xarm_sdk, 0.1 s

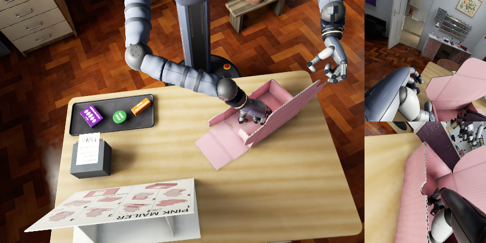R 614 15 -1, 27 -4 -96, 18 98 0, 28, tips 15 18 106, 16 77 106, 6 44 75, -10 40 66, -21 39 59. L 600 227 157, 38 -77 -52, -90 -44 -1, 29, tips 16 -17 107, 16 -78 107, 6 -43 75, -10 -40 66, -22 -39 59. Camera 1003 -279 943, -45 4 -89, 28 95 -10
right.set_servo_cartesian([614.1, 15.0, -1.0, 179.8, 15.7, 169.7])
right.set_gripper_position(247)
right.move_thumb(15.2, 17.6, 106.1)
right.move_index(16.2, 77.2, 106.0)
right.move_middle(6.4, 43.7, 74.6)
right.move_ring(-9.7, 40.3, 65.7)
right.move_little(-21.4, 38.7, 59.3)
left.set_servo_cartesian([600.4, 226.5, 157.4, -178.5, -58.9, -65.2])
left.set_gripper_position(254)
left.move_thumb(15.8, -16.7, 106.6)
left.move_index(16.3, -77.5, 107.5)
left.move_middle(6.4, -43.4, 74.5)
left.move_ring(-9.9, -40.3, 66.1)
left.move_little(-21.5, -38.9, 59.3)

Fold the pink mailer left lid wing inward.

right.set_servo_cartesian([613.9, 15.1, -24.1, 180.3, 15.1, 170.2])
right.set_gripper_position(266)
right.move_thumb(16.2, 15.6, 107.1)
right.move_index(15.2, 78.2, 109.0)
right.move_middle(6.3, 44.1, 74.0)
right.move_ring(-9.9, 40.1, 65.4)
right.move_little(-21.2, 38.7, 59.3)
left.set_servo_cartesian([605.2, 225.3, 156.1, -179.3, -60.3, -62.4])
left.set_gripper_position(256)
left.move_thumb(16.5, -16.2, 106.4)
left.move_index(16.3, -77.6, 107.5)
left.move_middle(5.6, -43.5, 75.0)
left.move_ring(-9.9, -40.3, 66.3)
left.move_little(-21.3, -38.9, 59.3)
